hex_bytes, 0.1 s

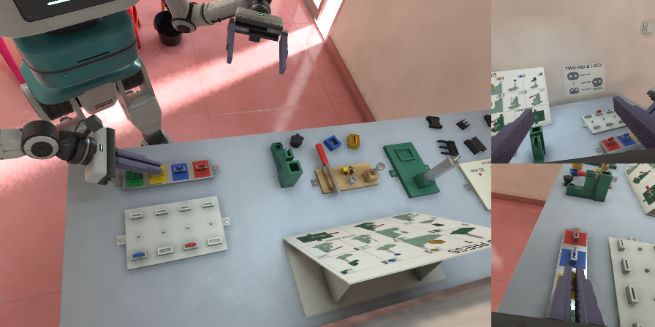R -131 701 374, 76 63 17, 23 -2 -97, 6. L 108 512 598, -3 7 -100, -100 -7 3, 128. Base. Camera 1538, 13 86 50, 99 -15 0

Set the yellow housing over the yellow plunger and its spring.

7F78057F580080F7FEDB8800800800800800800000800800800
